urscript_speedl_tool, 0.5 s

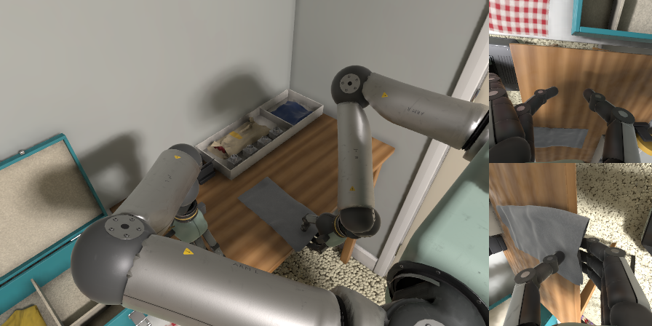R 169 875 609, -42 81 42, 57 59 -57, 16, tips 0 -18 145, 23 15 147, 0 15 147, -23 16 146. L -154 767 499, -4 100 5, -71 -6 70, 39, tips 0 30 145, 23 -102 130, 0 -27 146, -23 -103 129. Base. Camera 886, -2 69 72, 100 3 0

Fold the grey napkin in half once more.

speedl(in_tool([0.000, 0.003, -0.007, -0.07, 0.00, 0.00]), a=5) # right
rq_move(244) # right
set_thumb([0.000, 0.009, 0.000]) # right
set_index([0.000, -0.009, 0.000]) # right
set_middle([0.000, -0.010, 0.000]) # right
set_ring([0.000, -0.008, 0.000]) # right
speedl(in_tool([0.000, 0.000, 0.000, 0.00, 0.00, 0.00]), a=5) # left
rq_move(175) # left
set_thumb([0.000, 0.000, 0.000]) # left
set_index([0.000, 0.000, 0.000]) # left
set_middle([0.000, 0.000, 0.000]) # left
set_ring([0.000, 0.000, 0.000]) # left
set_base([0.000, 0.000, 0.000])
